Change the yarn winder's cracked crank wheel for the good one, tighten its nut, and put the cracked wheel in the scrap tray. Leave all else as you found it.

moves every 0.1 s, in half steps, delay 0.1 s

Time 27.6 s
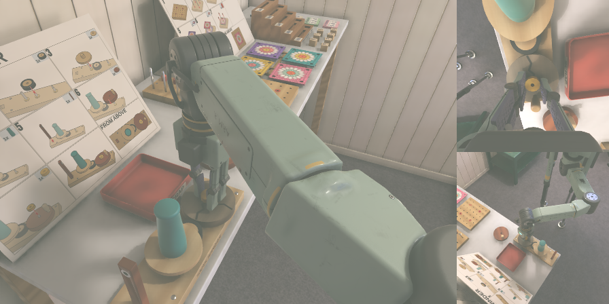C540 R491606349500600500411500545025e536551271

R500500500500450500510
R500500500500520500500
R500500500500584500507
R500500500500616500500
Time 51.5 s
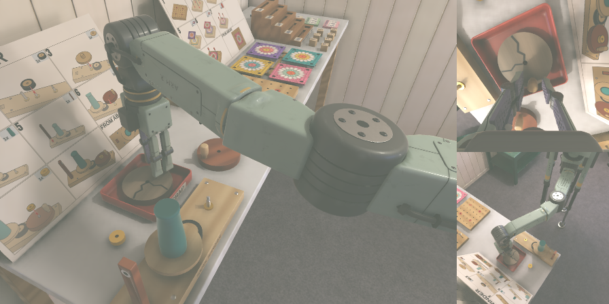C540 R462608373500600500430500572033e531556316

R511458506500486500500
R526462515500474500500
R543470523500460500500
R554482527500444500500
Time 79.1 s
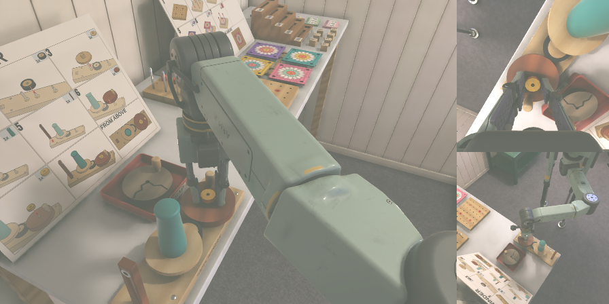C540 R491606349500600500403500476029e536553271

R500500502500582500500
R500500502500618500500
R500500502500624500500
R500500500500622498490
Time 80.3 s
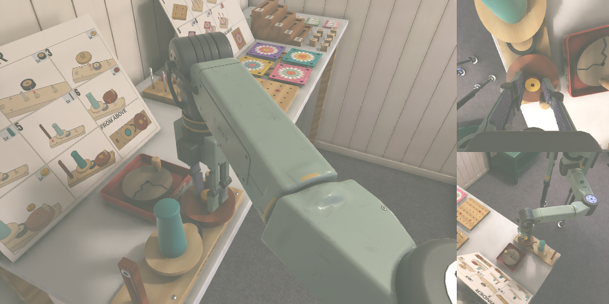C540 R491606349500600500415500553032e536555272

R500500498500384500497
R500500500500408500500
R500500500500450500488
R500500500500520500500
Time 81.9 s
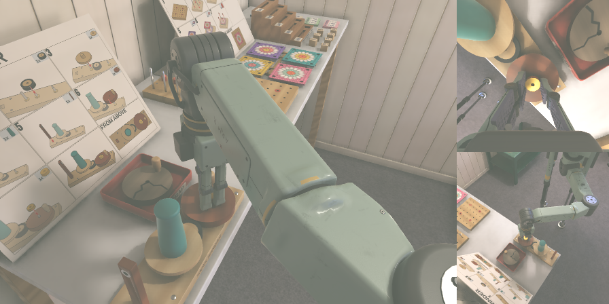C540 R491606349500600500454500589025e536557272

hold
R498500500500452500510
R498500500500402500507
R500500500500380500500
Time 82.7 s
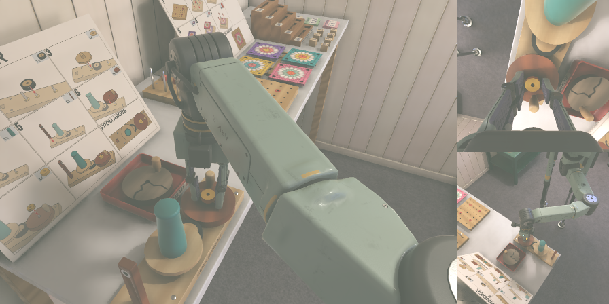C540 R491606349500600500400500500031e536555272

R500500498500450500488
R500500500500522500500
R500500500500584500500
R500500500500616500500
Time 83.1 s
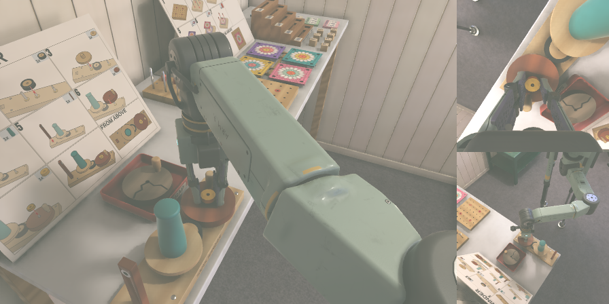C540 R491606349500600500401500486026e536553272

R500500500500622500500
R500498500500622500500
R500498500500618500500
R500498500500592500490
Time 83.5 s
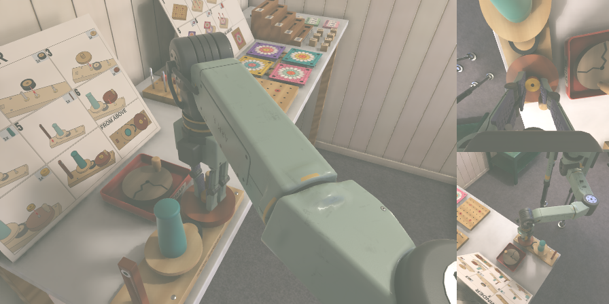C540 R491606349500600500425500566025e536556272

R500498500500548500510
R500498500500480500500
R500500500500418500507
R500500500500384500500
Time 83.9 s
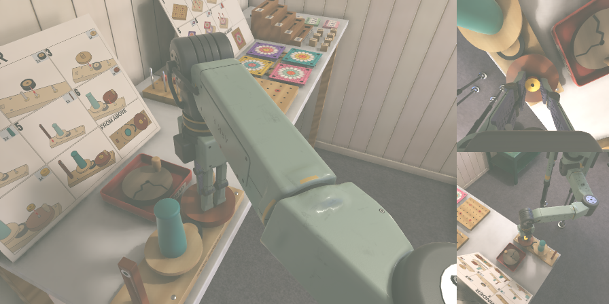C540 R491606349500600500436500577025e535556272

R500500500500378500500
R500498500500378500500e502492498
R500500498500380500497
R500500500500410500500
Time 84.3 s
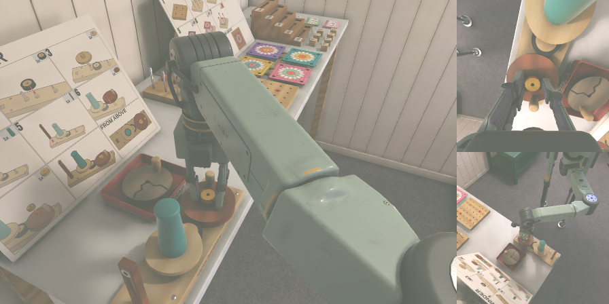C540 R491606349500600500400500500031e536554272

R500500500500452500488
R500500500500522500500
R500500500500584500500
R500500500500614500500
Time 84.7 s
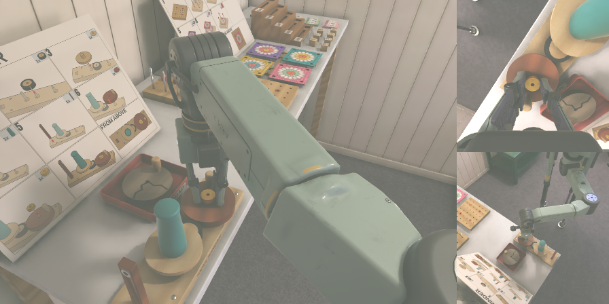C540 R491606349500600500401500486026e536553272

R500500500500624500500
R500500500500622500500
R500500500500618500500
R500500500500588500500
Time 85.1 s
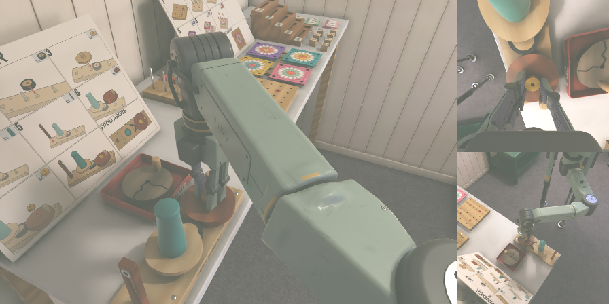C540 R491606349500600500425500567025e536556272

R500500500500550500510
R500500500500480500500
R498500500500416500507
R500500500500384500500
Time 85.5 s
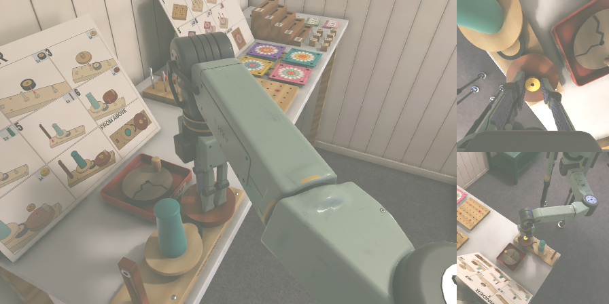C540 R491606349500600500435500576032e536556272

R500500500500380500500e503496496
R500500500500378500500
R500500500500382500497
R500500500500410500500
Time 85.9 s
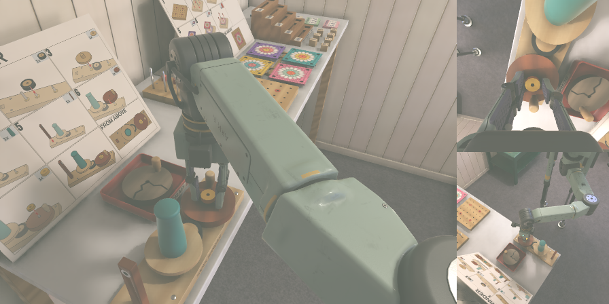C540 R491606349500600500400500500031e536555272

R500500498500450500488
R500500498500520500500
R500500500500584500500
R500500500500616500500
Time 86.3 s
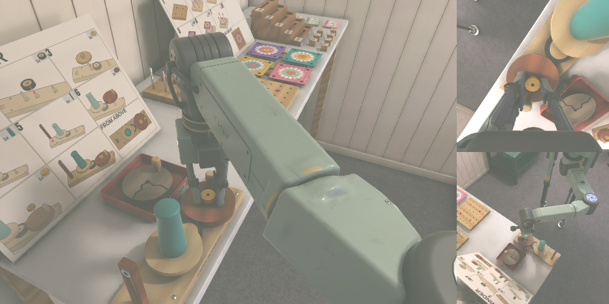C540 R491606349500600500401500486026e536553272

R500500500500622500500
R500500500500622500500
R500500500500618500500
R500500500500592500490
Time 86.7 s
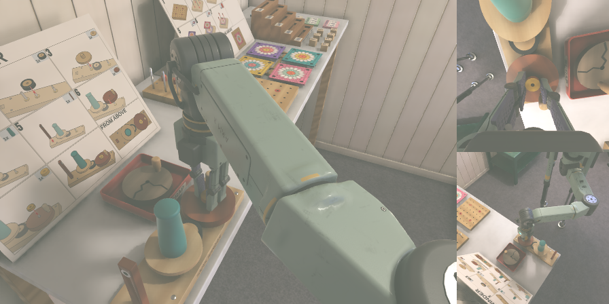C540 R491606349500600500425500567025e536556272

R500500500500556500500
R500500500500528500500
hold
hold
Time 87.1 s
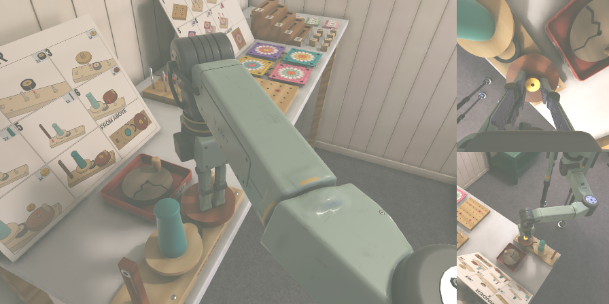C540 R491606349500600500454500589025e536557271

hold
hold
R500500500500452500510
R500500500500402500507
R500500500500378500500
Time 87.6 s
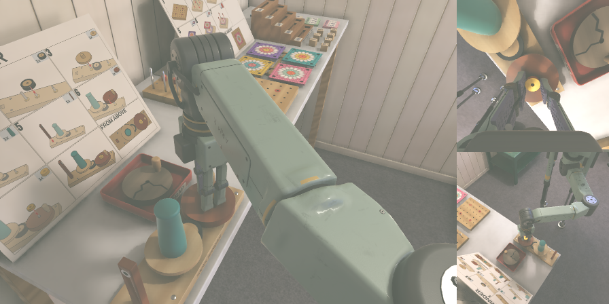C540 R491606349500600500435500576028e536556272

R500500500500380500500e502492498
R500498500502378500500
R500500500500382500497
R500500500500410500500
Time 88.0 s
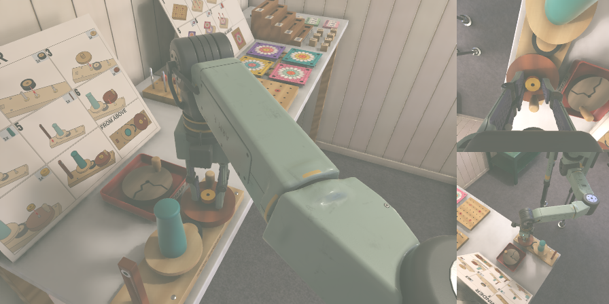C540 R491606349500600500400500500031e536554271

R500500500500452500488
R500500500500522500500
R500500500500584500500
R500500500500614500500
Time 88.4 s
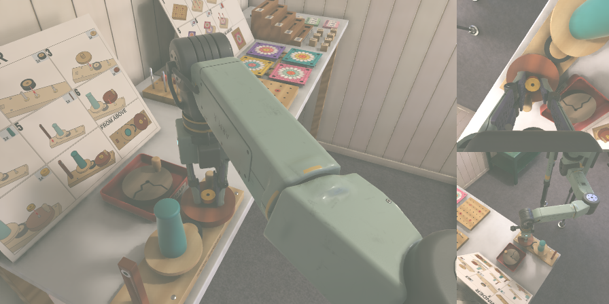C540 R491606349500600500401500486026e536553272

R500500500500622500500
R500498500500622500500
R500498500500618500500
R500498500500588500500
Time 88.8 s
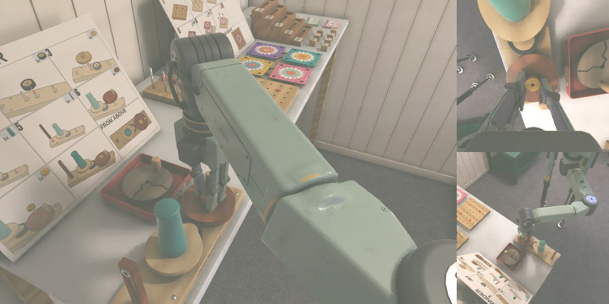C540 R491606349500600500425500567025e536555271

R500498500500548500510
R498498500500480500500e497506504
R498500500500418500507
R500502500500384500500
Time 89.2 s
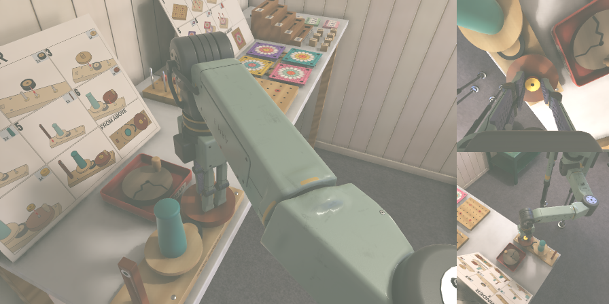C540 R490606349500600500435500576033e535557271

R500500500500378500500
R500500498500380500500
R500500500500384500496
R502500500500412500500
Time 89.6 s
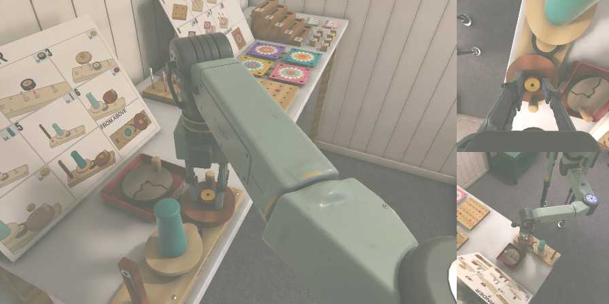C540 R490606349500600500400500500032e536555272

R500500500500450500488
R500500500500522500500
R500500500500584500500
R500500500500616500500
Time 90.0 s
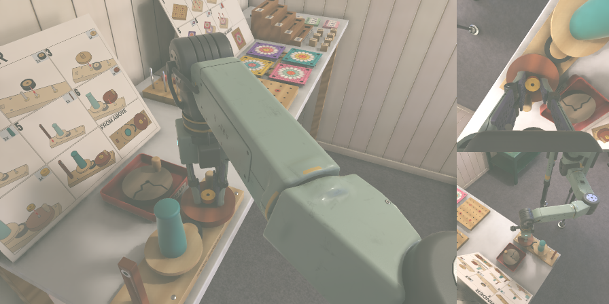C540 R491606349500600500401500485026e536553272

R500500500500624500500
R500500500500622500500
R500500500500616500490
R500500500500590500500
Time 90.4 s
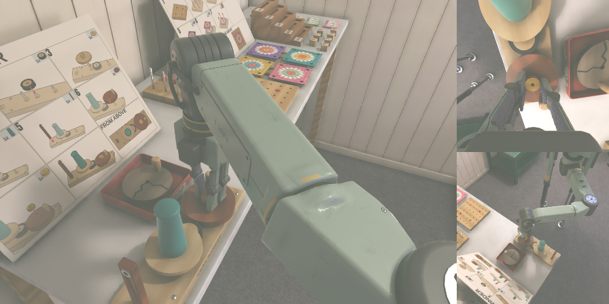C540 R491606349500600500425500566025e536556271

R500500500500552500510
R498500500500480500500
R498500500500416500507
R500500500500384500500e500496502
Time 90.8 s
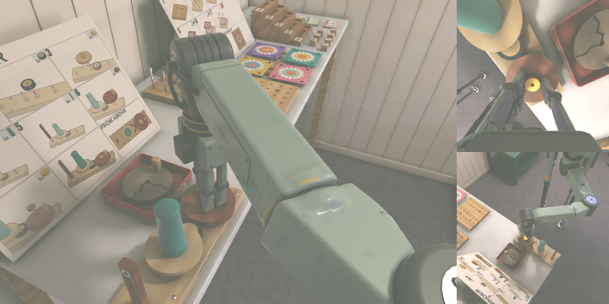C540 R490606349500600500435500576033e536556271

R500500500500378500500
R500500500500378500500
R500500500500386500497
R502498500500410500500
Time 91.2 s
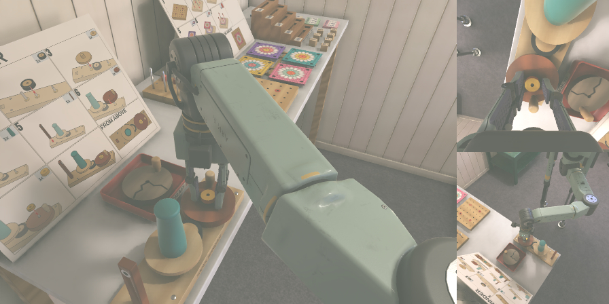C540 R490606349500600500400500500031e536555272

R500500498500450500488
R500500498500520500500
R500500500500582500500
R500500500500616500500
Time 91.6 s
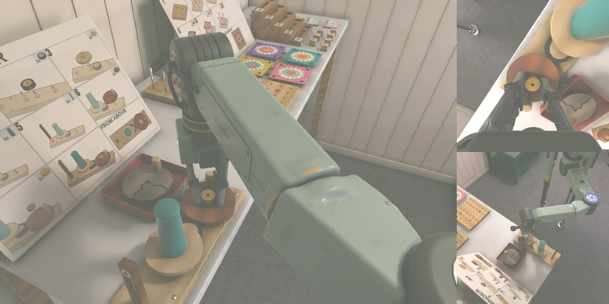C540 R491606349500600500401500486026e536554271

R500500500500622500500
R500500500500624500500
R500500500500618500500
R500500500500592500490
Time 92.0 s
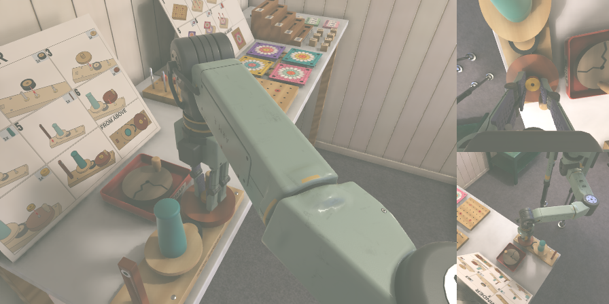C540 R491606349500600500425500566025e536556271

R500500500500558500500
R500500500500528500500
R500500500500510500500
hold
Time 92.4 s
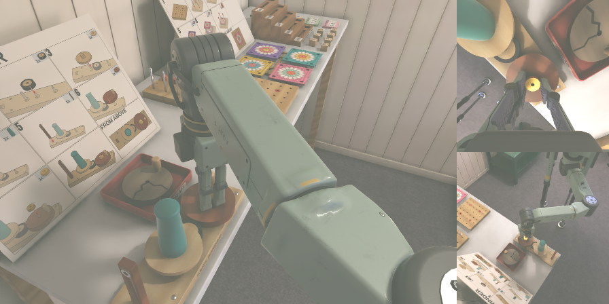C540 R491606349500600500454500589025e536557271

hold
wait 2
R498500500500452500510
R498500500500402500507
R500500500500380500500
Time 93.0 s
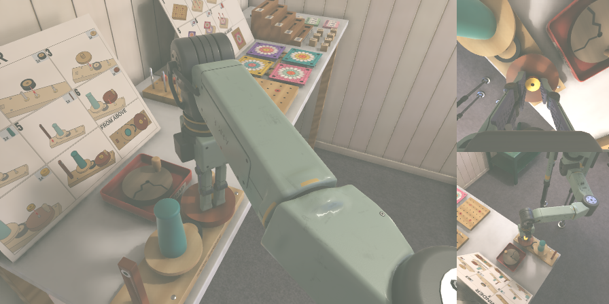C540 R491606349500600500444500583026e536557271

R500500500500378500500e500496502
R500500500500376500500
R500500500500382500497
R500500500500408500500
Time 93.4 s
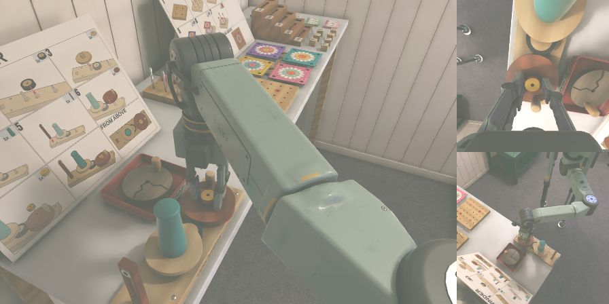C540 R490606349500600500401500511032e536555272

R500500500500450500488
R500500500500522500500
R500500500500584500500
R500500500500616500500
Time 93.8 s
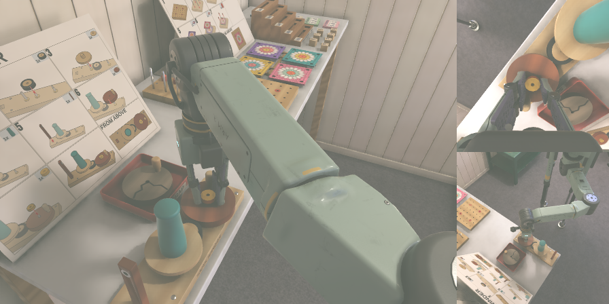C540 R491606349500600500403500477026e536554272

R500500500500622500500
R500500500500620500500
R500500500500618500500
R500500500500592500500
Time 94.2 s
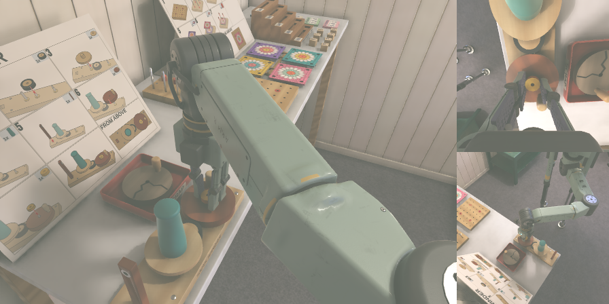C540 R491606349500600500418500557025e536556272

R500500500500550500510
R498500500500478500500
R498500500500416500507
R500500500500386500500
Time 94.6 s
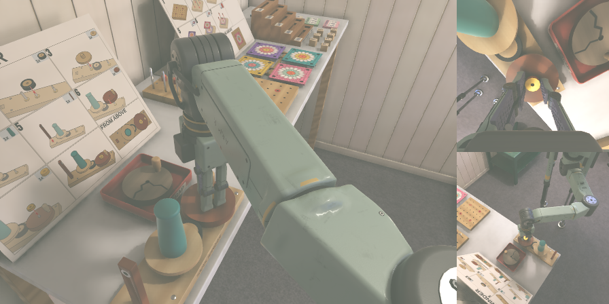C540 R491606349500600500442500581031e535557271

R502500500500378500500
R500500500500376500500e502492498
R500500500500384500496
R500500500500408500500
